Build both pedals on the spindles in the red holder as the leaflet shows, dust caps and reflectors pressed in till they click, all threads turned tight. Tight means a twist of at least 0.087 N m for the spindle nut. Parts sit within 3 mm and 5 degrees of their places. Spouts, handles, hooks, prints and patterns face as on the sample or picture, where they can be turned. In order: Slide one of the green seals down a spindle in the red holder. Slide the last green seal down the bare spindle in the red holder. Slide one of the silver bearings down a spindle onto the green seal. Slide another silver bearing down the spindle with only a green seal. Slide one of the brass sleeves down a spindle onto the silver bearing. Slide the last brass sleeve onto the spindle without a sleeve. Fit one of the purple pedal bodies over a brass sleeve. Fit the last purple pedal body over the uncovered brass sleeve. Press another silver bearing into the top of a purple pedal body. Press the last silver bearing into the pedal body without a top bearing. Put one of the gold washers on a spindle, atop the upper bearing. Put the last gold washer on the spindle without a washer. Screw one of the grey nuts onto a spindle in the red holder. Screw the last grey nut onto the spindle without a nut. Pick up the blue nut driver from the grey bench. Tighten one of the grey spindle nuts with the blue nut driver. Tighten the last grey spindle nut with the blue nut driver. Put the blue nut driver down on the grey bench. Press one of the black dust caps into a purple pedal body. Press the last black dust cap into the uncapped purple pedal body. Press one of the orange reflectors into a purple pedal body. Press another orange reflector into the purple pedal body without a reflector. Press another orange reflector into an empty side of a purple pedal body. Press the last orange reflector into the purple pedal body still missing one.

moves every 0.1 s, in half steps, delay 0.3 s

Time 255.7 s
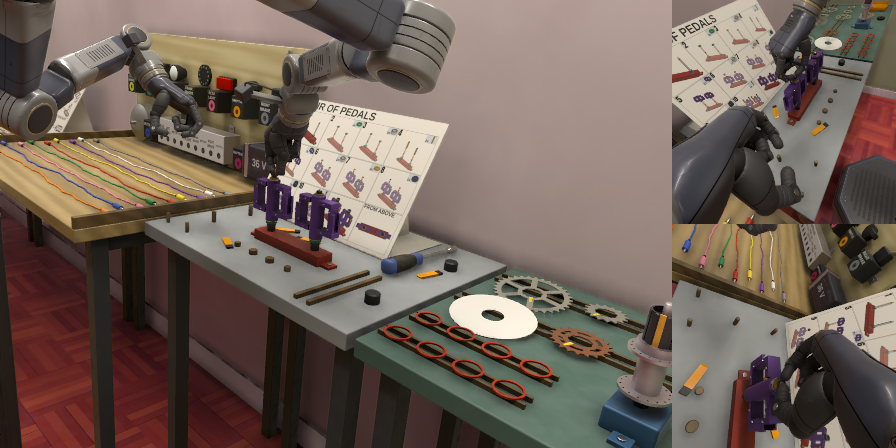C517 R476564520500600500478500598000t518535607i519556609m507544563r490541556l478541551e523501428 L421553538503588453400500494014t518473606i517433608m506456574r490460566l479461560e363538499

R501502493502602499500e441554541
R500502494500604500500
R500502494500604500500e430526567
R500502494500602500500e434508572
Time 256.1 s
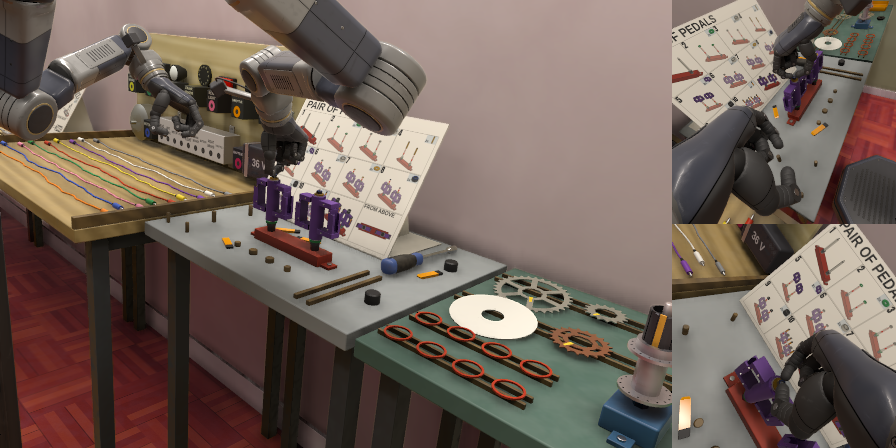C517 R476564520500600500544500590000t518535607i519555609m507545563r490543556l478542551e513514433 L421553538503588453400500494014t518473606i517433608m506456574r490460566l479461560e363538499

R500502494502602499500e433498573
R498502494502602499500
R498502496500602500500
R498502496500602500500e429482559
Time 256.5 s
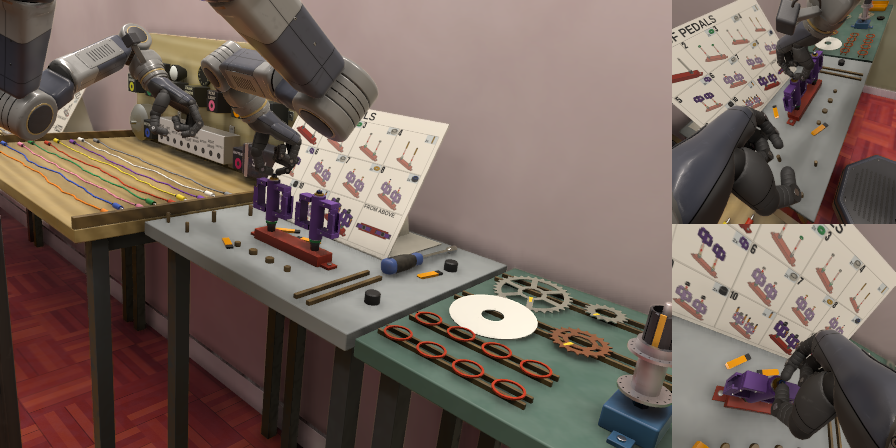C517 R476564519500600500594500534000t518535607i519555609m507545563r490543556l478542551e499517448 L421553538503588453400500494014t518473606i517433608m506456574r490460566l479461560e363538499

R497504497500602500500e450454562
R497502497500598500500e465436562
R497502497500584500500e470444549
R497502499501566502500t502517489i504483487
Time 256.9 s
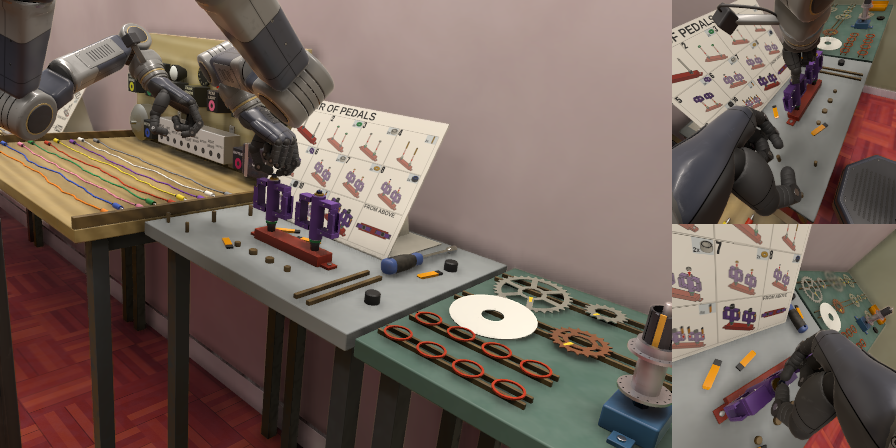C517 R476564519501600500591500459000t518535607i519555609m507545563r490543556l478542551e485512461 L421553538503588453400500494014t518473606i517433608m506456574r490460566l479461560e363538499

R499500498501538502500t500506497i501493497
Rt500499500i500501500e496488506
R499498498502502499500t500498500i500502500
R499500498502496499500t500496500i499504500
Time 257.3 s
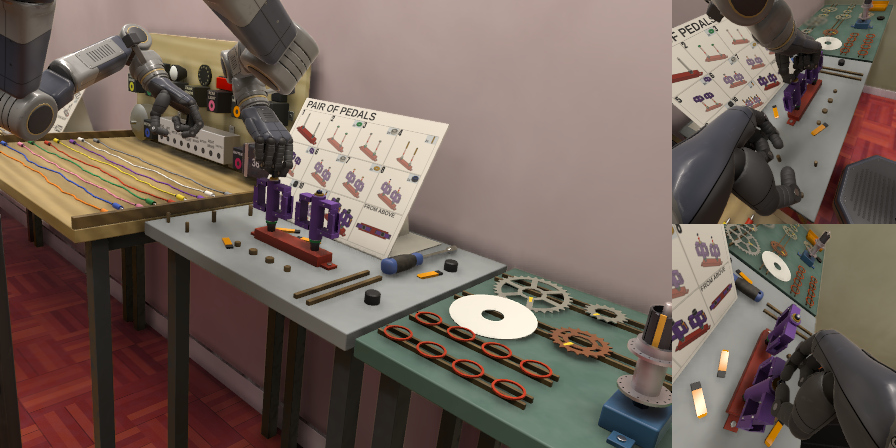C517 R476564519500600499561499421000t517535607i518555609m507545563r490543556l478542551e479504468 L421553538503588453400500494014t518473606i517433608m506456574r490460566l479461560e363538499

R501500497500474500500t500495500i499505500
R500500496500448500500t500497500i499506499m500499505r500498504l501498503
R502500495500424500500t500499500m500499506r500499504l500499503
R503498497500408500500t500501500i500502499m500500506r500498507l500499504e559506469
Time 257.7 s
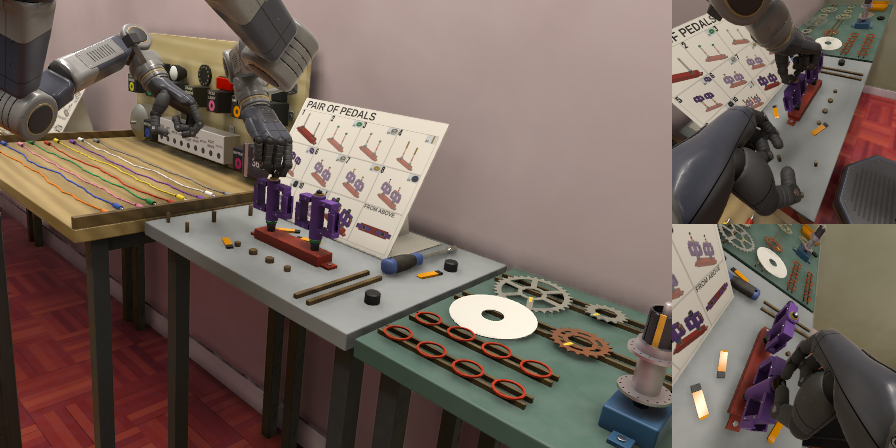C517 R476564519501600500567500426005t517532606i518559609m507545563r490543556l478542551e481504467 L421553538503588453400500494014t518473606i517433608m506456574r490460566l479461560e363538499

R503498497500402500500m500500506l500499502
R503500497500400500500m500500505r500500504l501498504e570494460
R501500497500400500500m500499505r500500502
R499498498500400500500m500500502r500500502l501499503e575482450
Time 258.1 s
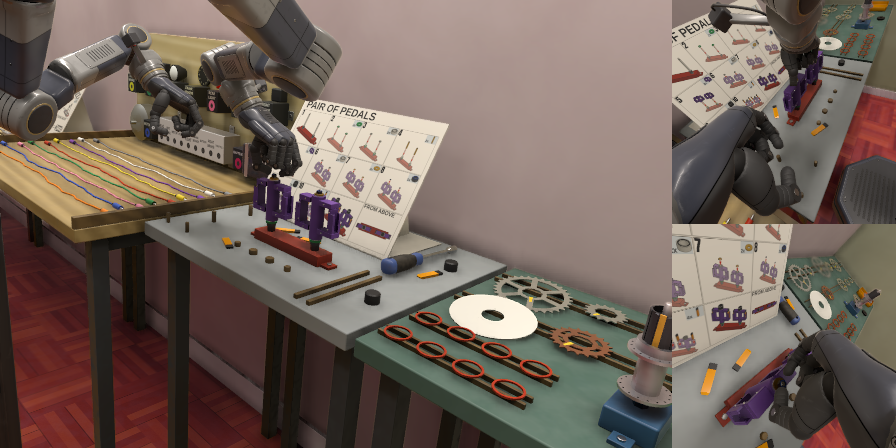C517 R476564519501600500598499482007t517531606i518563608m507544569r490540562l478540555e493506460 L421553538503588453400500494014t518473606i517433608m506456574r490460566l479461560e363538499

R500498500498400501500m500500501
R502498499498400501500r500500501l500500502e572468443
R502500499500400500500r500500501e568462440
R499500498500400500500e561454443
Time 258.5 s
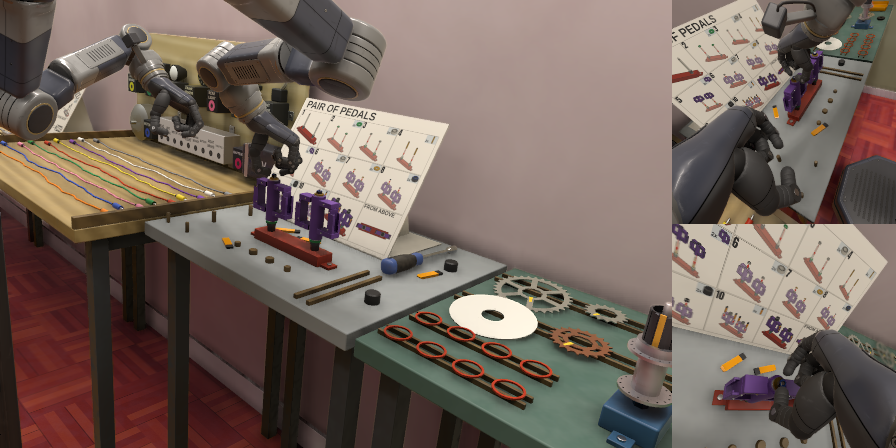C517 R476564519500600500583500555007t517532606i518563608m507544574r490540565l479539559e509503450 L421553538503588453400500494014t518473606i517433608m506456574r490460566l479461560e363538499

R500498500501400502500e552442453
R500498500501404502500
R501496502501424502500
R501496502501444502500e510436509
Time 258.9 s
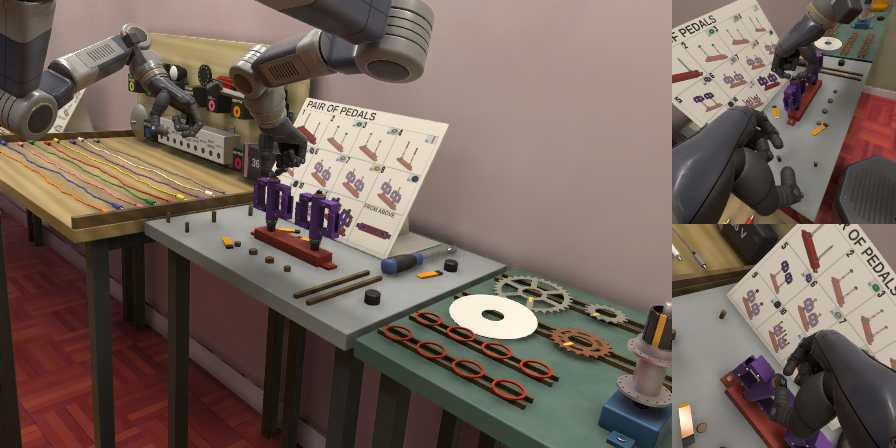C517 R476565519501600499522501598007t517532606i518563608m507544574r490540566l478539560e522492438 L421553538503588453400500494014t518473606i517433608m506456574r490460566l479461560e363538499

R499498503501454502500
R499498503501456502500
R501496502500456500500
R501496502502458499500e501520493
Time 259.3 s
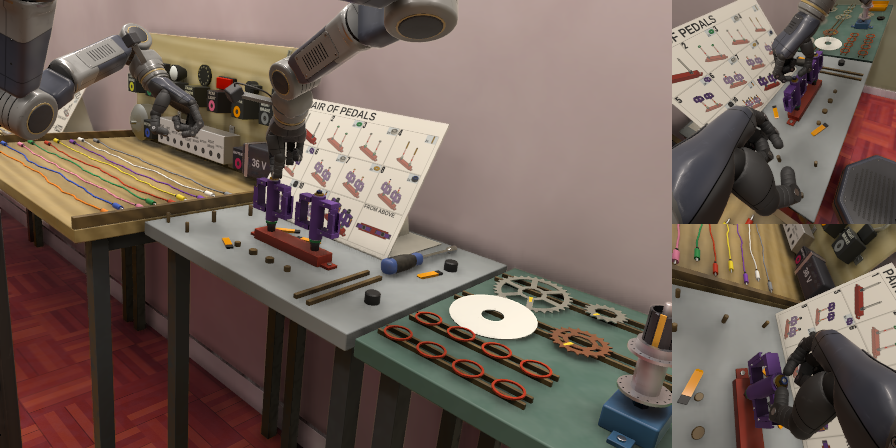C517 R476565519501600500474501597007t517532606i518563608m507544574r490540566l478539560e526479438 L421553538503588453400500494014t518473606i517433608m506456574r490460566l479461560e363538499

R497498499500458500500e505568474
R498498494500458500500e499582472
R498498496500458500500e491576482
R497498499500444500500e475582497
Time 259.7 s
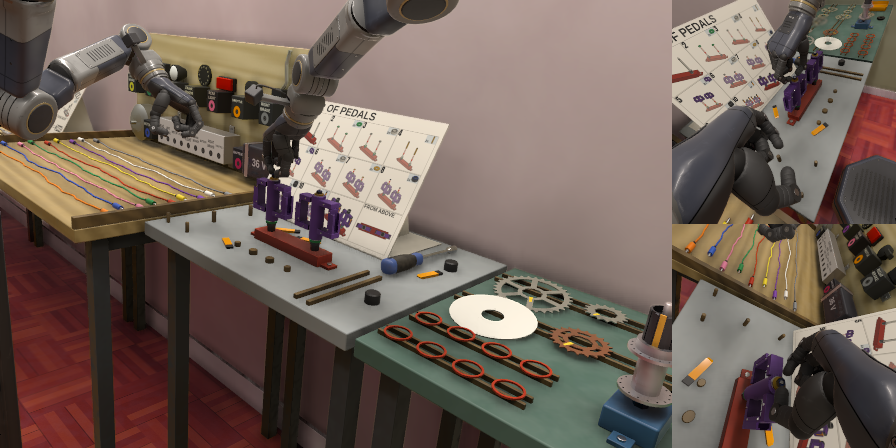C517 R476565520501600500445501583007t517532606i518563608m507544574r490540566l478539560e526481438 L421553538503588453400500494014t518473606i517433608m506456574r490460566l479461560e363538499

R497500497500422500500
R497502497500408500500
R497500499500402500500
R497498497500408500500t500505500i500495500
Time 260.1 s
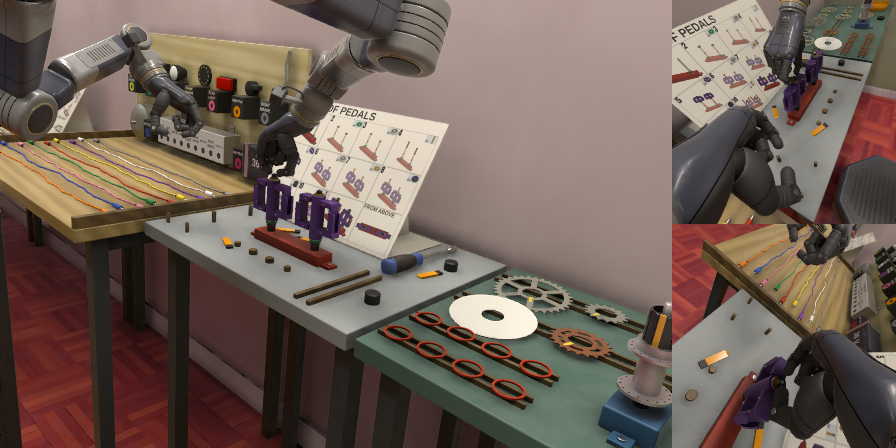C517 R476564520500600500415501552007t517532606i518563608m507544574r490540566l478539560e521496437 L421553537503588453400500494014t518473606i517433608m506456574r490460566l479461560e363538499

R497498497500424500500
R498498496500448500500i501495500
Ri501495500
Rt500497500i501495500
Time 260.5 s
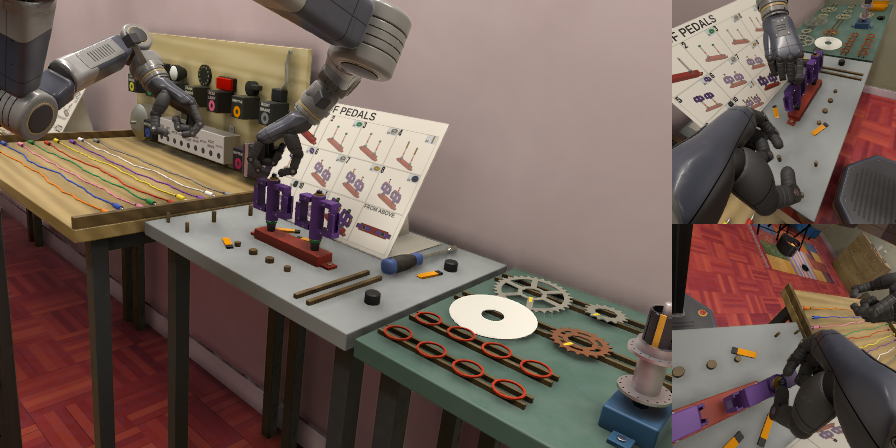C517 R475565520500600500401500489002t517535606i518559608m507544574r490540566l478539560e509496453 L421553538503588453400500494014t518473606i517433608m506456574r490460566l479461560e363538499

R500500496499500498500i500495500
Rt501502498i501496498l501500499
Rm500500499r500500498l501501498
Rt501505498i501496497m500500498
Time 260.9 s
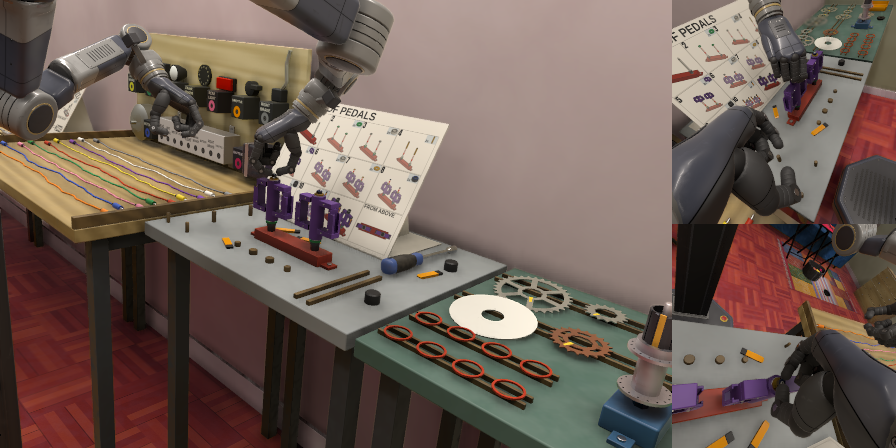C517 R475564520500600500402500479001t517534607i519555609m507544574r490540566l478539560e507495456 L421553538503588453400500494014t518473606i517433608m506456574r490460566l479461560e363538499

R505500496502514499500r500500498l500501498
R505500496502538499500t500505498i500494497m500500498r500500498e535504464
R505500496500564500500m500500498l500500499
R505502496500586500500t500506497i501493496r500500498l500500499
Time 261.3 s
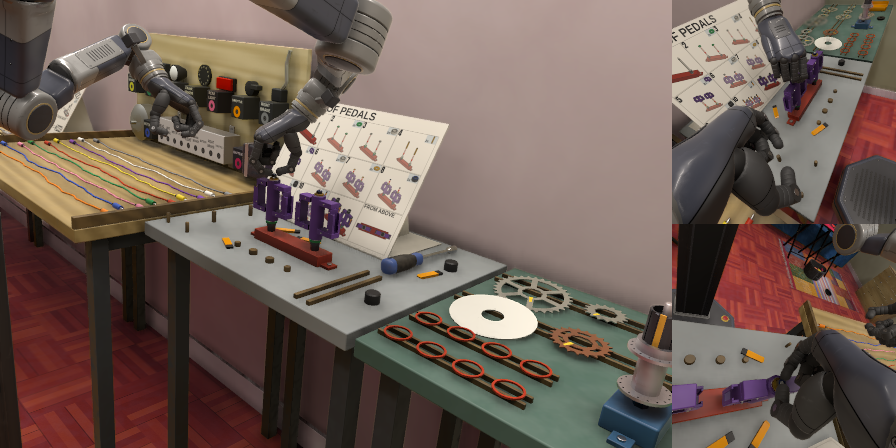C517 R475564520500600500402500482000t518535606i519555608m507544572r490541564l479540558e508496455 L421553538503588453400500494014t518473606i517433608m506456574r490460566l479461560e363538499

R505502496502594499500t501507497i502492496m500500498e553510418
R505502496503594501500l501500499
R505502496501588502500t502508496i502491495r500501499e535486447
R504502494500578500500
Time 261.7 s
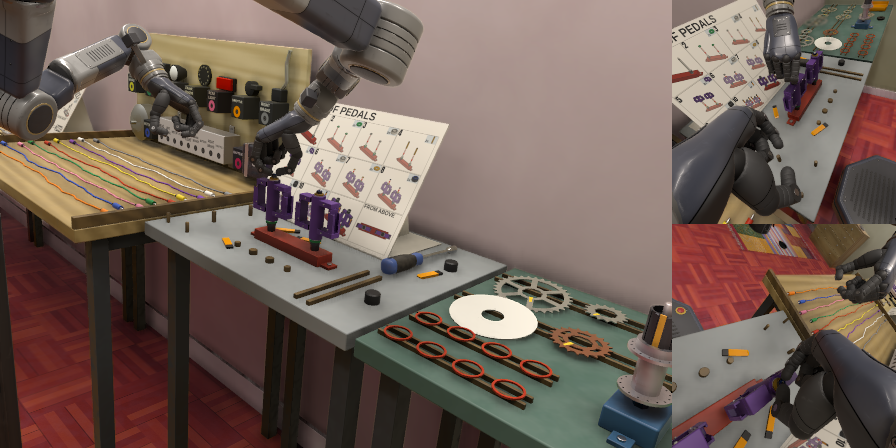C517 R476564520501600500408501539000t517535606i519556608m507544570r490540562l478540557e519498440 L421553538503588453400500494014t518473606i517433608m506456574r490460566l479461560e363538499

R503502492500570500500t502509496i501490494m500500499r500501499l500500499e516486476
R501502491501566502500e501526471
R501502491501566502500t501510495i500489493r500500499e489552472
R499502492500570500500e480558482
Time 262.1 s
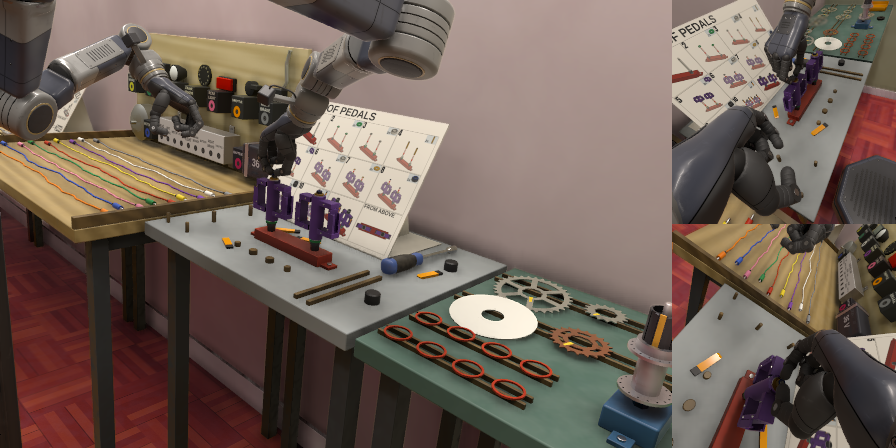C517 R476564520501600499446501584000t518536606i520556608m507544569r490541561l479540556e525494432 L421553538503588453400500494014t518473606i517433608m506456574r490460566l479461560e363538499

R497502493500574500500t502511494i498488492m500500499r500500499l500501499e472558494
R497502493502586499500e460562508
R498502494502598499500t504512493i496487491m500500499e446562526
R502500495502602499500
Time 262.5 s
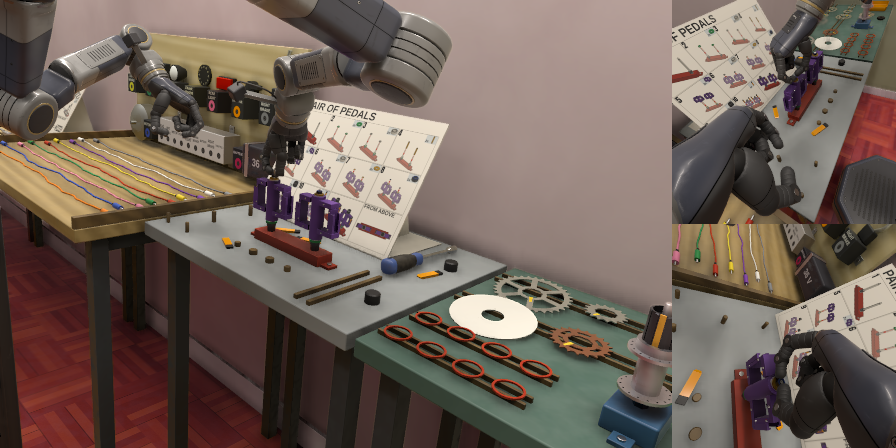C517 R477564520500600499495501600000t516536606i526554608m507544568r490541561l478540555e521505428 L421553538503588453400500494014t518473606i517433608m506456574r490460566l479461560e363538499

R501500493502602499500t504514492m500500499r500500499l501500499e434538560
R500502494500604500500
R498502494500604500500t503515491i503485490e431506576
R498502496499602498500
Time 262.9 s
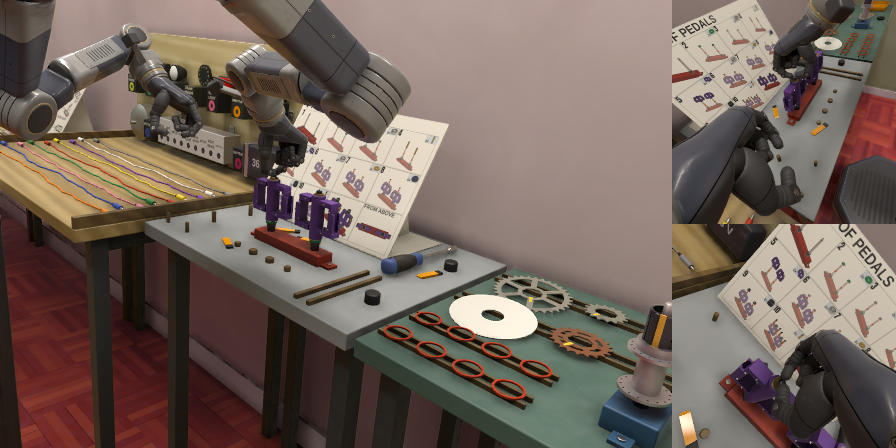C517 R476564519500600500564500577000t518535606i519556608m507544567r490541560l478541554e509516436 L421553538503588453400500494014t518473606i517433608m506456574r490460566l479461560e363538499

R498502496499600498500t503516490i503484489m500501499r500501499e427492569
R497500497500602500500
R497500497502602499500t503518489i504483489m500500499l500500499e431482558
R497502499502600499500e454452562
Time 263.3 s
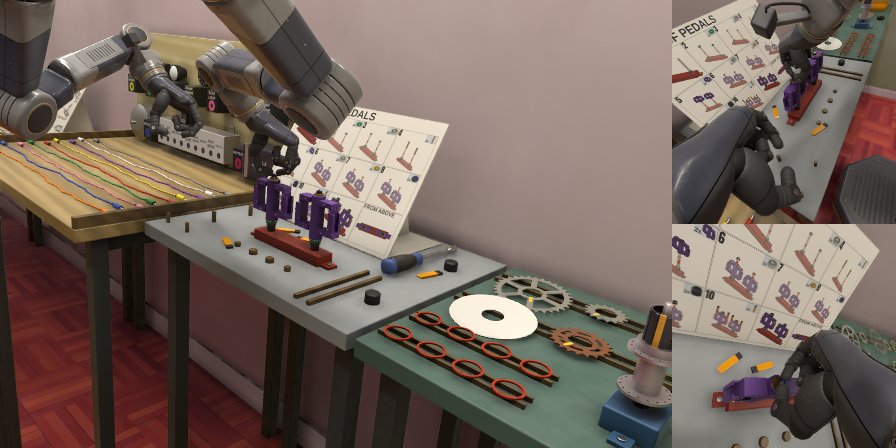C517 R476564519500600500599500511000t518535606i519555608m507544566r490541559l479541553e493517452 L421553538503588453400500494014t518473606i517433608m506456574r490460566l479461560e363538499

R497502499501596502500t503519488i504482488m500500499r500500499e469434560
R497500499501582502500e471446544
R499500498500560500500t502513492i503487492
R499500498500530500500t501503498i501497498
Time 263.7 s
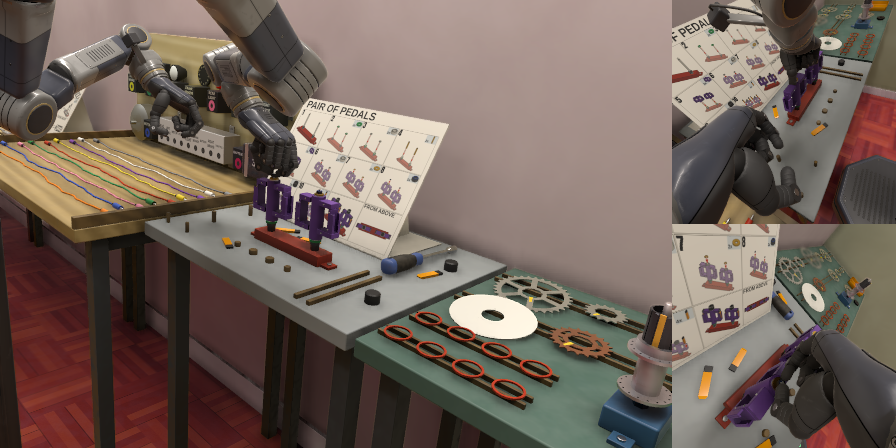C517 R476564519501600500580499440000t518535606i519555608m507544565r490542558l478541553e483508464 L421553538503588453400500494014t518473606i517433608m506456574r490460566l479461560e363538499

R500498500t500499500i500501500m500500501r500500501e500488504
R502498499503500501500t500497500i500503500
R501498497503492501500t500495502i499504500
R500500496500470500500t500496500i499507500m500499502r500500501l500500502
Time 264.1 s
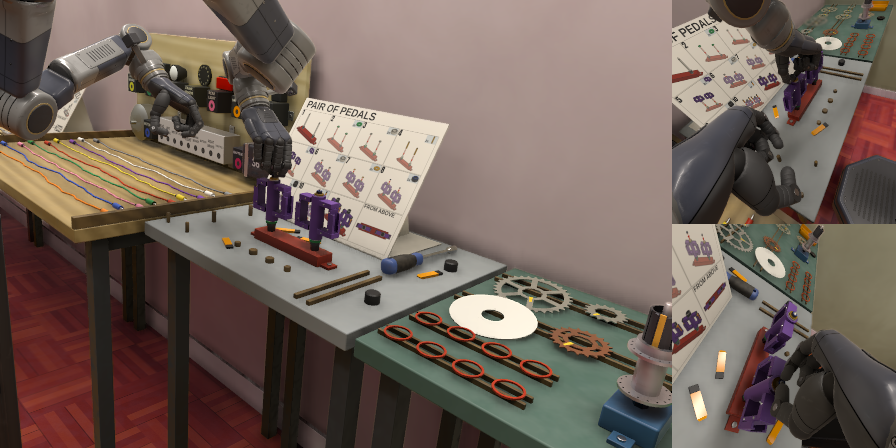C517 R475564519501600499561499421000t518535606i519556608m507545565r490542558l478541552e479504468 L421553538503588453400500494014t518473606i517433608m506456574r490460566l479461560e363538499

R501500497500444500500t500499500i499505500m500499505r500499504l500500503
R501500497500420500500m500500506r500499505l500499503
R503500497500406500500m499500506r500499505l500500503e560508467
R503498497500402500500r500499503l500500502
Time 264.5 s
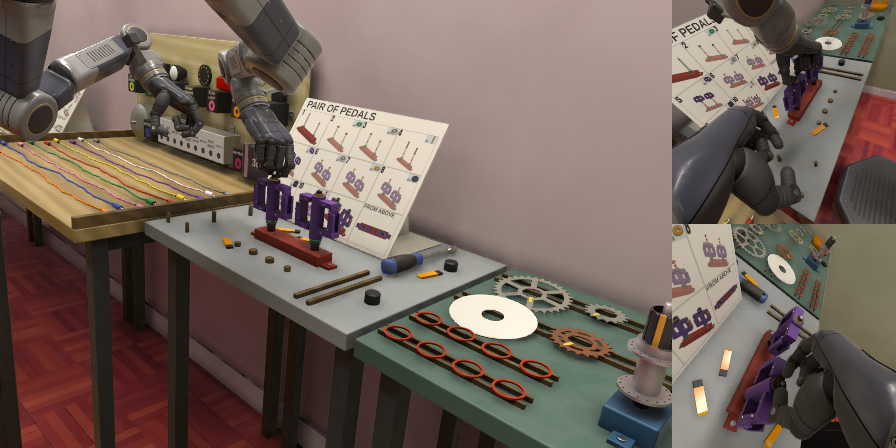C517 R476564519500600500577500436007t518531607i518562608m507544568r490542560l478541554e483505466 L421553538503588453400500494014t518473606i517433608m506456574r490460566l479461560e363538499

R503498497500400500500l500500502e571494458
R501500497500400500500m500500501r500500501
R502500499500400500500l501499502e575480450
R499500498500400500500m500500501r500500501l501499502
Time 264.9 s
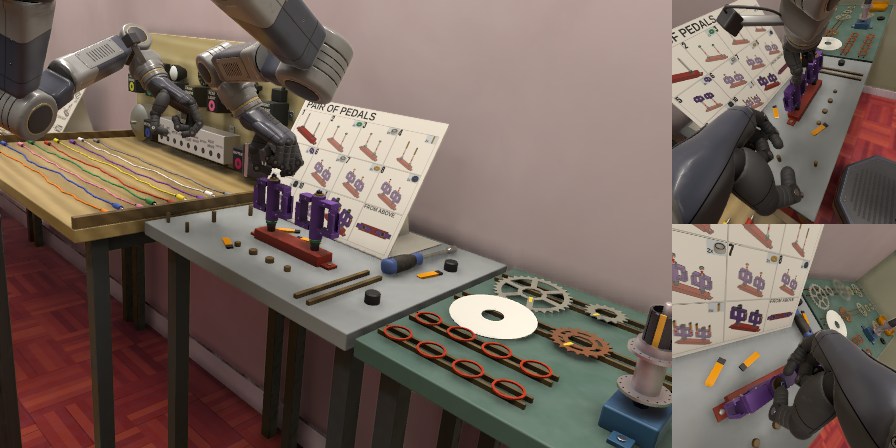C517 R476564519500600500600500505007t518532607i518563608m506543573r490540565l478540557e498506457 L421553538503588453400500494014t518473606i517433608m506456574r490460566l479461560e363538499

R501498497500400500500e573464442
R500498500500400500500
R500498500500400500500e559454443
R500498500498400501500
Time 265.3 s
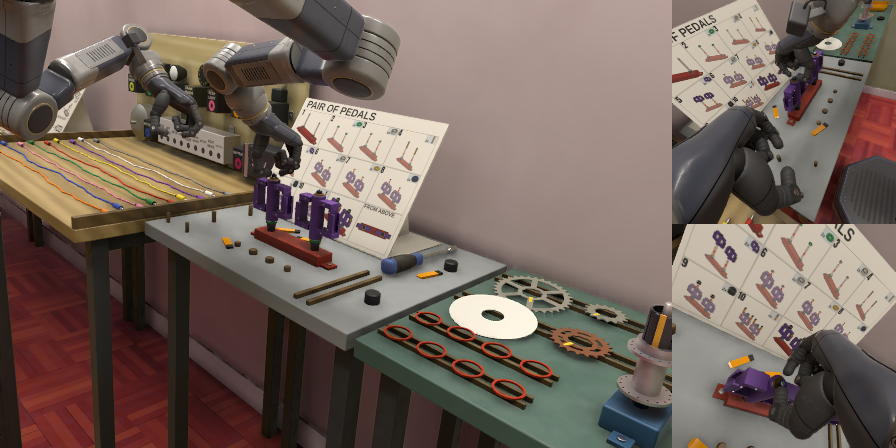C517 R476565519500600500569500572007t518532607i518563608m506543574r491540566l479539559e514501445 L421553538503588453400500494014t518473606i517433608m506456574r490460566l479461560e363538499

R500498500499406503500e538428476
R501496502501428502500
R502496504503448501500
R501498502501454502500
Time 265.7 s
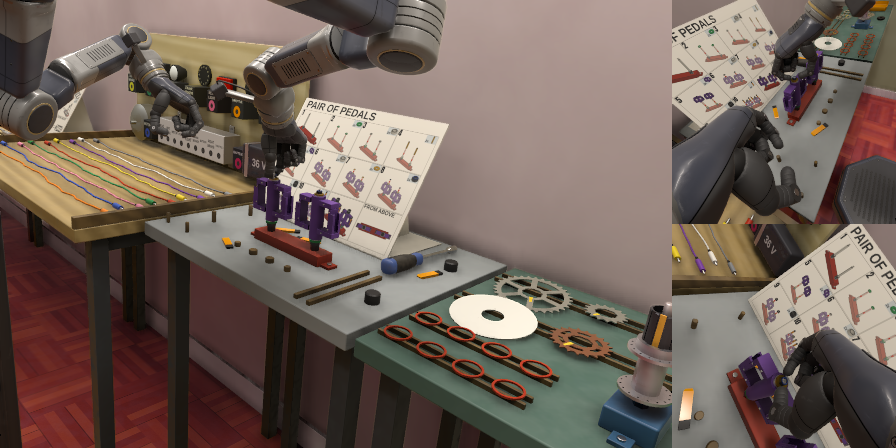C517 R476565519501600499501501600007t518532607i518563608m506543574r491540566l479539559e525488436 L421553538503588453400500494014t518473606i517433608m506456574r490460566l479461560e363538499

R500498500500454500500
R501496502500456500500
R499496503500458500500e500526494
R498496501501458502500e503566475
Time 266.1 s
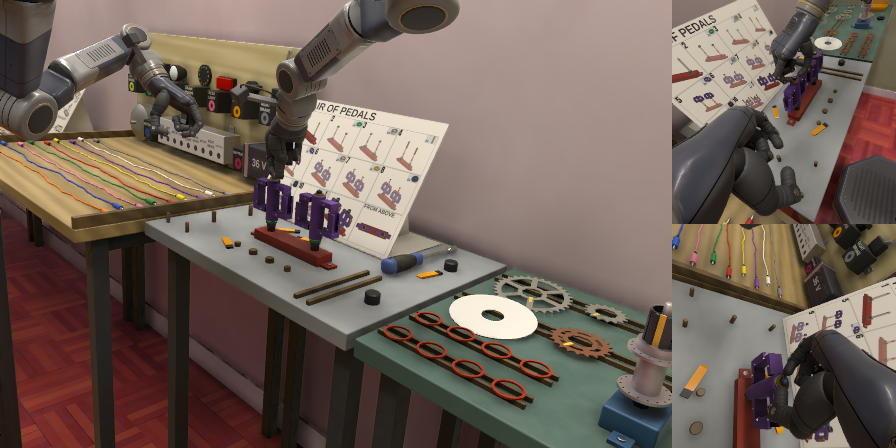C517 R476565519501600499464501593007t518532607i518563608m506543574r491540566l479539559e525476439 L421553538503588453400500494014t518473606i517433608m506456574r490460566l479461560e363538499

R498500496501458502500e496580476
R498500496500454500500e487578484
R497498497500436500500e469582504
R497500497500418500500
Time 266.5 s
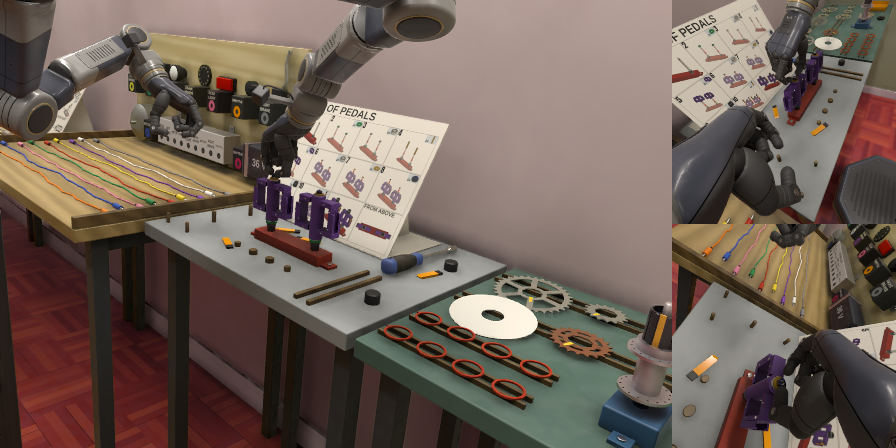C517 R476565520500600500437500578007t518532607i518563608m506543574r491540566l479539559e525486436 L421553538503588453400500494014t518473606i517433608m506456574r490460566l479461560e363538499

R497502497500406500500
R495500498502402499500t500502500i501497500
R497498497502412499500t500505500i501494500
R498496496500430500500
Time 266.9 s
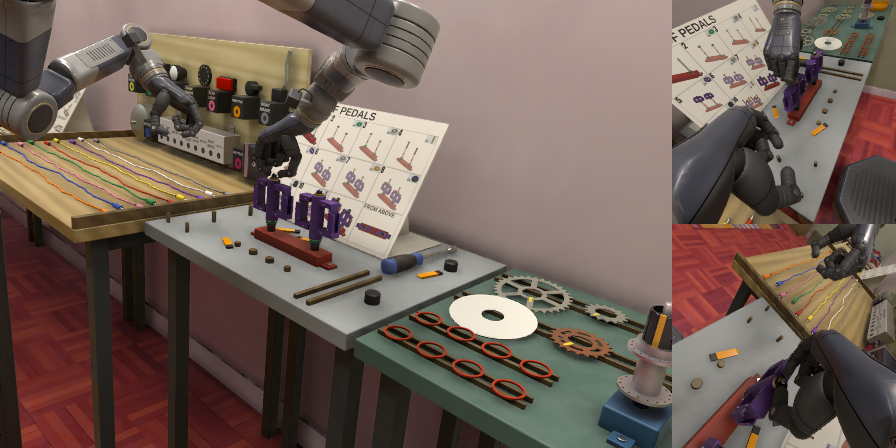C517 R476565520500600500405500531007t518532607i518563608m506543574r491540566l479539559e517498442 L421553537503588453400500494014t518473606i517433608m506456574r490460566l479461560e363538499

R498498496499458498500i500494500
R500498496499484498500t499500500i500494500
Rt500497499i501494499
Rt500503497i501495496m500500499r500500499l500500499
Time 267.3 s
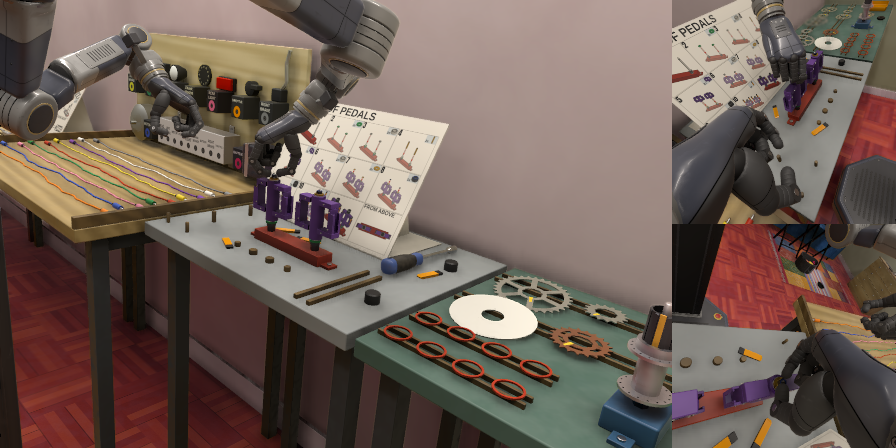C517 R475565520500600500402500480000t518535607i519557609m506543574r491540566l479539559e507496456 L421553538503588453400500494014t518473606i517433608m506456574r490460566l479461560e363538499

Rt500502498i501497497m500500498r500500498
Rt500505498i501495497l500500498
Rm500500498r499501498
Rt501505498i501494497m500500498r499501498l500501498
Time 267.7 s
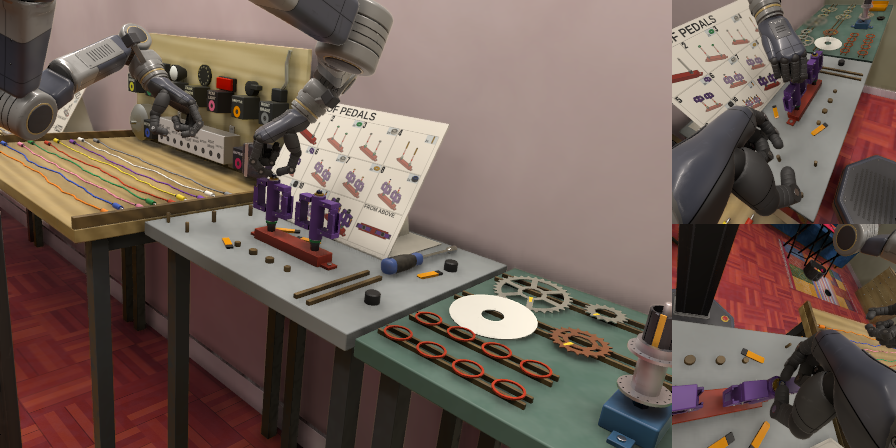C517 R475564520500600500402500478000t518534606i519555608m506543573r491540565l479539559e507496456 L421553538503588453400500494014t518473606i517433608m506456574r490460566l479461560e363538499

R503500497502508499500i501493496e509496496
R504500498502532499500t501506497m500500498e528502473
R504500498500560500500t501507497i501492496r500500499
R506502498500582500500e553518424
